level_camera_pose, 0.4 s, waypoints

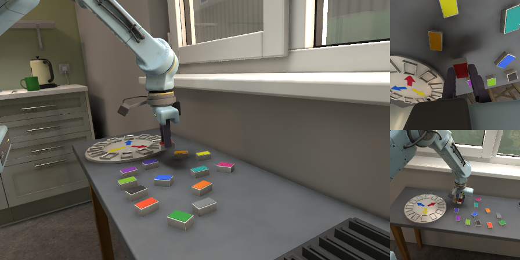R -88 179 649, 0 100 0, 32 0 -95, 23. Camera 245, -2 24 97, 100 7 0
R478545412500600500532500405023

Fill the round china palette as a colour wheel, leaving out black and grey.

R473545426500600500504500400019
